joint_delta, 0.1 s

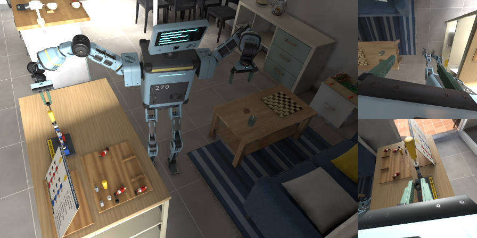R joints 10 134 -93 77 52 81 -127, 166 -750 355, 71 18 -69, 25 -97 0, 19. L joints 15 132 24 105 137 -97 28, 334 367 513, 0 0 -100, 0 -100 0, 110. Torso joints 487. Base. Camera 1423 -359 1403, -67 23 -71, 25 97 8

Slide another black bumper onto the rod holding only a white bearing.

R501496502504499493494482 B500500500
